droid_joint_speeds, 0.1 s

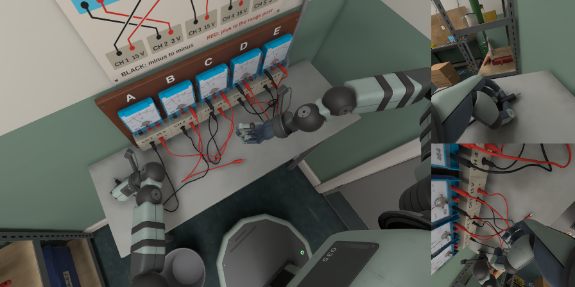R joints 77 72 87 132 28 17 82, 461 -134 175, 64 77 -4, 1 -7 -100, 11, tips 14 23 91, 14 56 91, 5 36 62, -8 34 55. L joints 47 18 118 62 5 90 -22, 629 234 0, 58 10 -81, 16 -99 -1, 2, tips 14 -28 90, 16 -47 91, 6 -37 55, -9 -34 50. Torso joints 761. Base. Camera 290 88 762, 29 -24 -93, -66 -75 -1

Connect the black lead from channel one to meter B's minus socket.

[0.00, 0.00, 0.00, 0.01, 0.00, 0.01, 0.00, 0.86, 0.000, 0.000, 0.000, 0.000, 0.000, 0.000, 0.000, 0.000, 0.000, 0.000, 0.000, 0.000, -0.14, 0.45, 0.00, 1.09, -0.06, 0.19, 0.14, 1.00, -0.002, 0.014, 0.005, -0.006, -0.013, 0.006, 0.000, -0.005, -0.010, 0.000, -0.010, -0.012, 0.000, 0.000, 0.000, 0.00]
